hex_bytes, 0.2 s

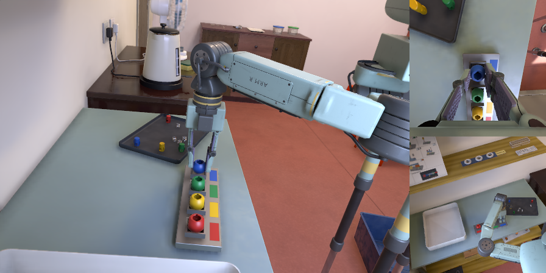R 31 385 656, 0 100 1, 100 0 -1, 28. Camera 440, 5 44 90, 99 -11 0

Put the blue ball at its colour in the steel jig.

7FD7FF83B800800800AB7
